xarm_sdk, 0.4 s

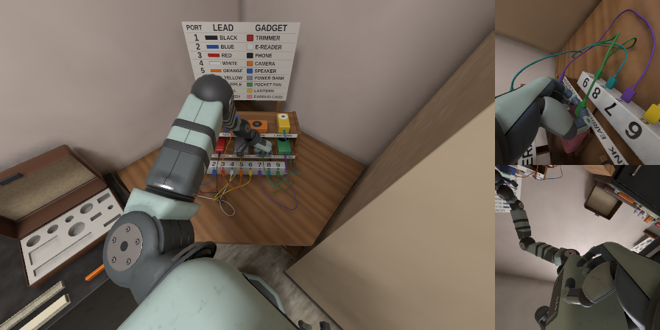R 151 -53 982, 33 26 91, -35 93 -14, 14, tips 15 21 91, 14 58 92, 6 36 62, -9 34 55. L 565 329 909, 18 15 -97, -56 83 3, 3, tips 17 -28 91, 15 -49 91, 6 -38 53, -8 -37 46. Base. Head 39 52. Camera 110 47 1510, 48 40 -78, 64 -77 0
right.set_servo_cartesian([150.8, -53.4, 981.9, -8.5, 23.3, 17.2])
right.set_gripper_position(144)
right.move_thumb(14.9, 20.9, 91.0)
right.move_index(14.3, 57.9, 91.7)
right.move_middle(5.6, 36.4, 62.2)
right.move_ring(-8.7, 34.0, 54.9)
left.set_servo_cartesian([564.9, 328.9, 909.4, 178.3, 13.5, -146.7])
left.set_gripper_position(30)
left.move_thumb(17.1, -28.0, 91.2)
left.move_index(15.3, -48.7, 91.5)
left.move_middle(5.5, -38.0, 52.9)
left.move_ring(-8.3, -36.7, 46.5)
base.move(0.0, 0.0, 0.0)
head.move(39.4, 51.6)

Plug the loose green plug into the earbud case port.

right.set_servo_cartesian([150.9, -52.8, 981.9, -8.6, 23.3, 17.2])
right.set_gripper_position(148)
right.move_thumb(15.4, 20.2, 91.0)
right.move_index(14.1, 57.3, 91.7)
right.move_middle(5.6, 36.9, 61.8)
right.move_ring(-8.7, 34.0, 54.4)
left.set_servo_cartesian([565.8, 331.5, 908.4, 178.3, 13.5, -146.5])
left.set_gripper_position(6)
left.move_thumb(17.1, -52.0, 73.2)
left.move_index(21.3, -26.7, 72.6)
left.move_middle(5.5, -38.0, 53.0)
left.move_ring(-8.3, -36.3, 46.9)
base.move(0.2, 0.1, 0.0)
